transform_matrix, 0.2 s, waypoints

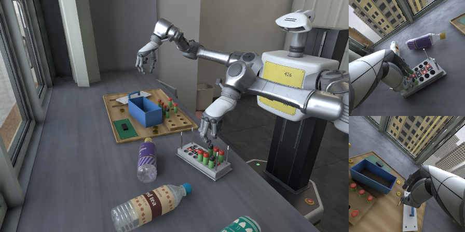R 628 -416 205, 0 0 -100, 100 0 0, 22, tips 15 31 134, 26 69 135, 7 69 135, -11 43 72. L 628 144 102, 0 1 -100, -98 -19 0, 21, tips 16 -32 134, 26 -69 135, 7 -70 135, -11 -44 69. Base. Camera 1076 702 521, -43 -79 -43, -88 48 0
right matrix: 0.000 1.000 -0.003 0.628 1.000 0.000 0.002 -0.416 0.002 -0.003 -1.000 0.205; gripper: 0.022; thumb: 0.015 0.031 0.134; index: 0.026 0.069 0.135; middle: 0.007 0.069 0.135; ring: -0.011 0.043 0.072
left matrix: 0.195 -0.981 -0.003 0.628 -0.981 -0.195 0.009 0.144 -0.010 0.001 -1.000 0.102; gripper: 0.021; thumb: 0.016 -0.032 0.134; index: 0.026 -0.069 0.135; middle: 0.007 -0.070 0.135; ring: -0.011 -0.044 0.069
base: 0.000 0.000 0.000

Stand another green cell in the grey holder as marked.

right matrix: 0.002 1.000 0.004 0.628 1.000 -0.002 -0.001 -0.417 -0.001 0.004 -1.000 0.206; index: 0.026 0.069 0.136; middle: 0.007 0.070 0.135
left matrix: -0.019 -1.000 0.024 0.625 -0.997 0.021 0.070 0.069 -0.070 -0.023 -0.997 0.130; thumb: 0.016 -0.031 0.134; ring: -0.011 -0.044 0.071
base: 0.000 0.001 0.000
